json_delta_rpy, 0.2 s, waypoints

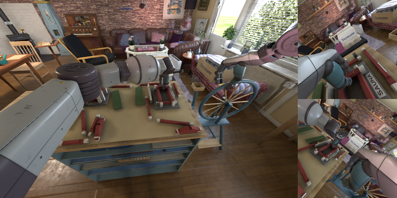R 600 -421 1133, 0 0 -100, 98 18 0, 30, tips 21 33 153, 29 83 154, 5 83 154. L 893 -200 929, 0 -1 -100, -100 1 0, 15, tips 21 -40 153, 30 -75 155, 6 -76 154. Base. Head -6 42. Camera 214 -9 1415, 74 -8 -67, -11 -99 0

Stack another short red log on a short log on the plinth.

{"right": {"position": {"x": -0.1, "y": 0.1, "z": 0.1}, "thumb": {"thumb_x": 0.2, "thumb_y": -0.6, "thumb_z": -0.1}, "index": {"index_x": 0.0, "index_y": -0.7, "index_z": 0.4}, "middle": {"middle_x": 0.0, "middle_y": -0.2, "middle_z": -0.1}}, "left": {"position": {"x": 0.0, "y": 0.0, "z": -4.0}, "grip": 0.00, "thumb": {"thumb_x": 1.2, "thumb_y": -16.1, "thumb_z": -4.5}, "index": {"index_x": -0.4, "index_y": 12.1, "index_z": -4.0}, "middle": {"middle_x": 0.3, "middle_y": 4.6, "middle_z": -1.7}}, "base": {"forward": 0.0, "left": 0.1, "turn_left": 0.0}}
